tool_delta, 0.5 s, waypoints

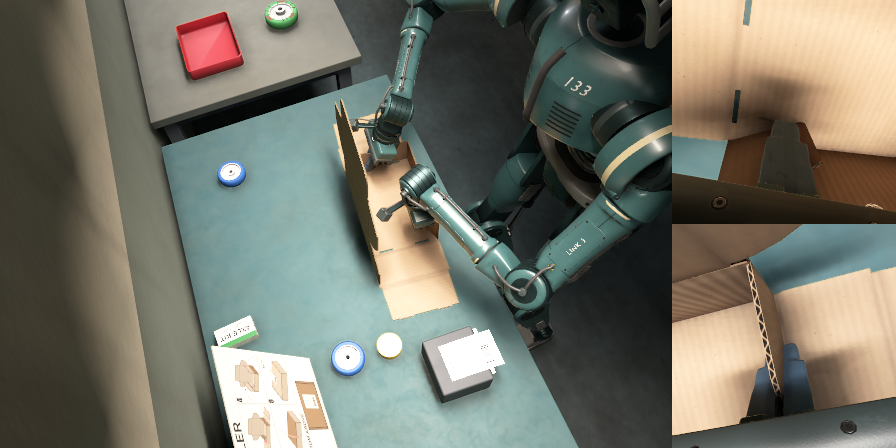R -45 1271 879, -39 92 -8, -21 0 98, 3. L 71 1244 698, 2 99 14, -23 -13 96, 0. Base. Camera 1290, -9 87 49, 100 10 0

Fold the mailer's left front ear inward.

R493500512500499499501 L483514510506497499501 B500500500
